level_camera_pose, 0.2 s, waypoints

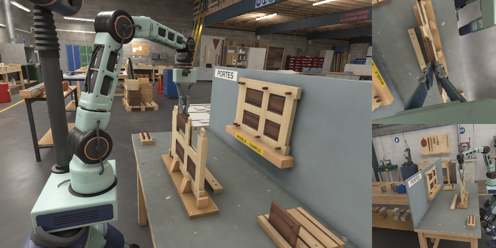R -1 226 953, 2 100 -7, -95 -1 -30, 7. Base. Camera 564, 1 30 95, 100 -4 0
R500556488502600493405499470007 B500500500

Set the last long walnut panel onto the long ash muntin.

R500562488502600493405500470000
